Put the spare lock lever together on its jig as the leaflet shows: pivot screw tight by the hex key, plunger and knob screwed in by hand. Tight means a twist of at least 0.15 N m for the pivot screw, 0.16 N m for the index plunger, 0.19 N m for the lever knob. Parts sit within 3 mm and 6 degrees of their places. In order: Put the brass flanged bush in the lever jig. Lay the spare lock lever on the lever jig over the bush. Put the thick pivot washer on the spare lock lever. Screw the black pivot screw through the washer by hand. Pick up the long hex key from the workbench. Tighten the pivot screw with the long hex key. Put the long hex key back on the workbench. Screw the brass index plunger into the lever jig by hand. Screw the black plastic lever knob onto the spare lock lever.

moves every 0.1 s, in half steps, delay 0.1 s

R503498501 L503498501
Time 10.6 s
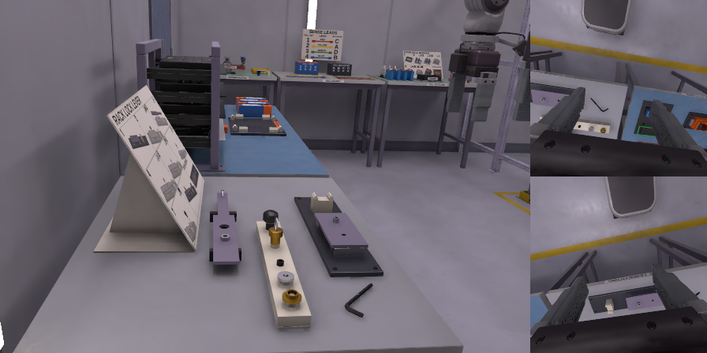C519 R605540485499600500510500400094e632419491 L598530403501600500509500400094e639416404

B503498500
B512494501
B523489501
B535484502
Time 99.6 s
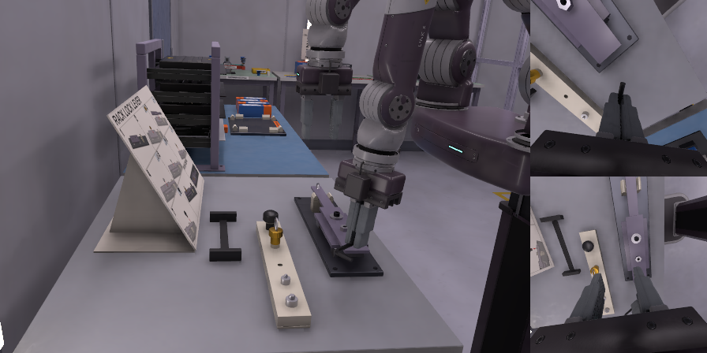C519 R526552461501600501598499519043e569454493 L544585418494600500574504433006e562460419

R465540466498464501500
R465542464499464503500 L506500499
R465542464499464503500
R467542465498464501500
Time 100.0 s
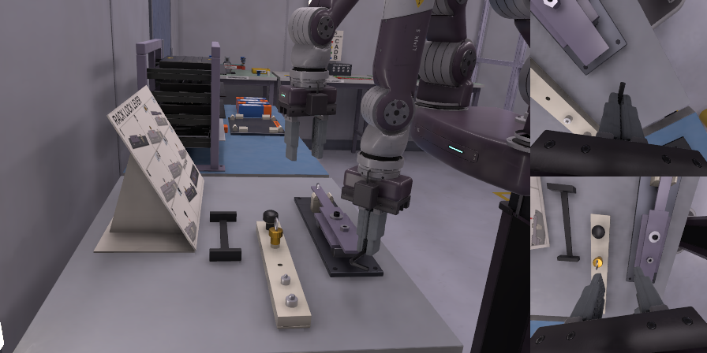C519 R519559454501600501591499541043e563461487 L546586417500600500577500436006e560461418

R469544468498466501500
R471548472498466501500
R474554479496464502500
R481554485496466502500
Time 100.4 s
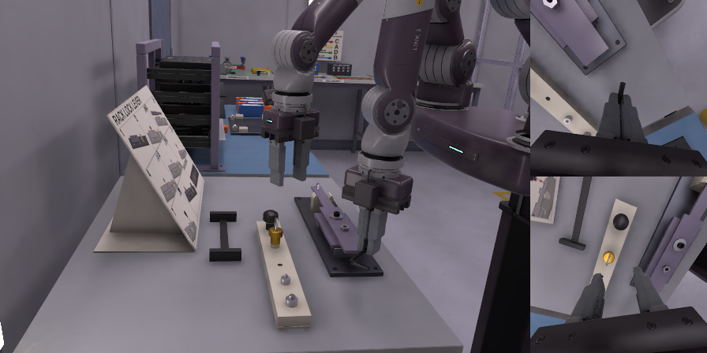C519 R512569447501600501578499563043e556472481 L547586417500600500577500436006e560460419

R488546493499472503500
R494532496499480503500
R497514499
hold
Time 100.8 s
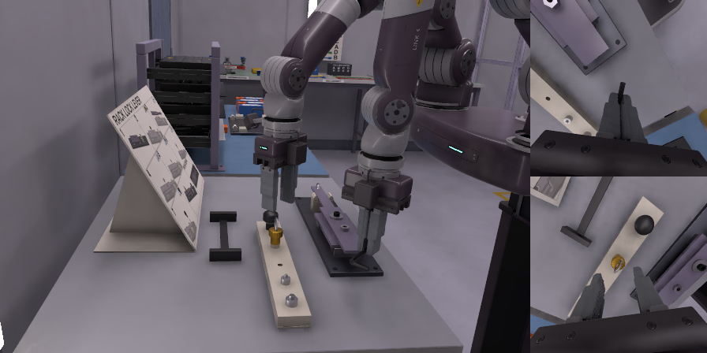C519 R508579445500600501563500578043e552480478 L547586417500600500577500436006e560460419

R501498502
hold
R501508502 L503506501
R502532504 L503526501
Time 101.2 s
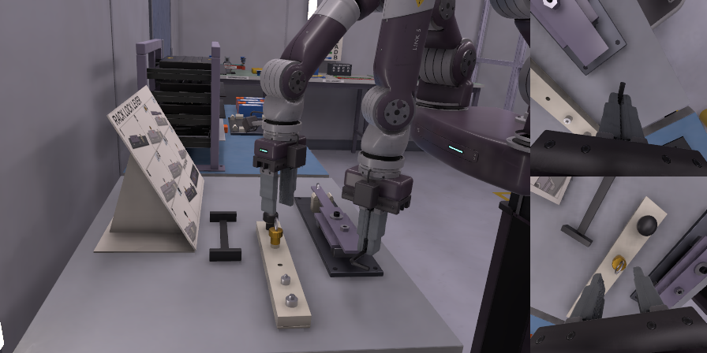C519 R508580445500600500562500578043e552481478 L547587417500600500577500436006e560461418

R502552504 L501548502
R500556504 L498564501
R500546504 L501568502
R502530504 L503556501
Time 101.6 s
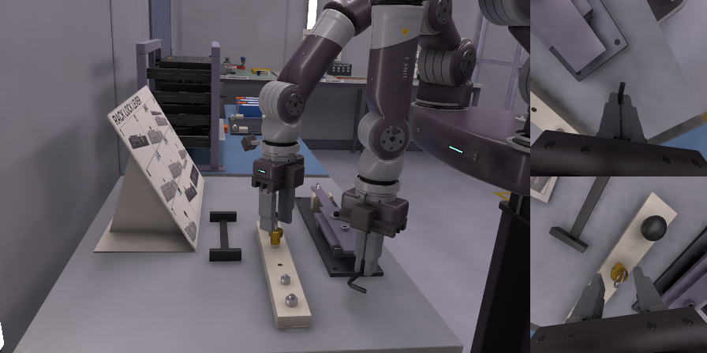C519 R508590445500600500562500578043e550487477 L546598417500600500577500436006e554469418

R504516503 L504540503
R504506503 L503522501
R503502501 L503510501
L501504502
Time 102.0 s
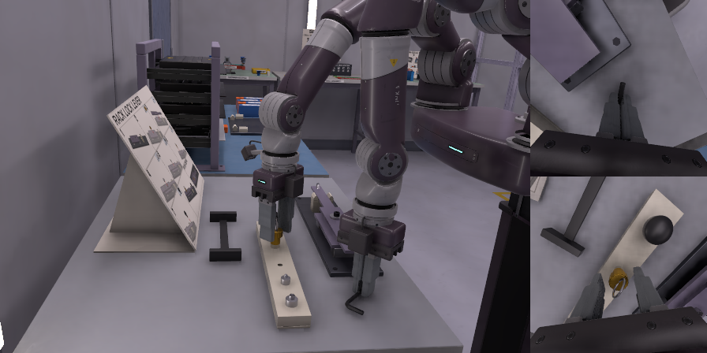C519 R508594445500600500562500578043e549490476 L547606417500600500577500436006e549478417

R501500502 L501502502
hold
hold
R503496501500500500460 L503498501500500500518
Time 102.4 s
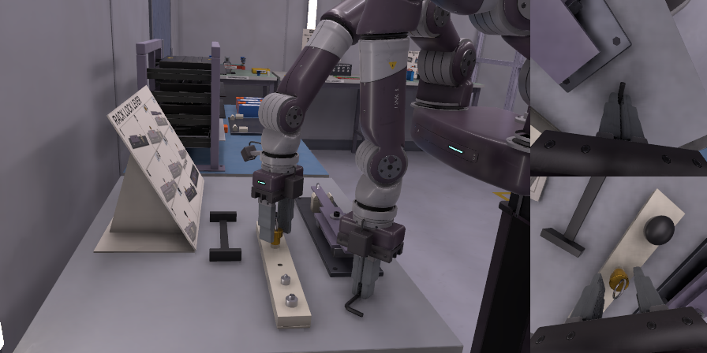C519 R508594445500600500562500578043e549490476 L547606417500600500577500436006e548479417

R503496501500500500460 Le489500501
R501498502500500500473
hold
hold
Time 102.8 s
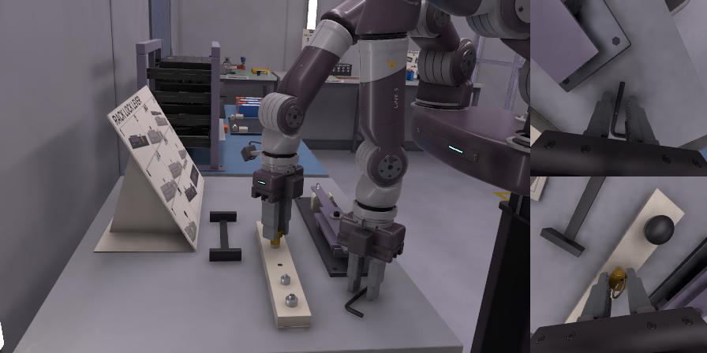C519 R508594445500600500562500578025e549490476 L547606416500600500577500436024e548479416

L502498504
hold
hold
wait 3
R503482501 L503484501
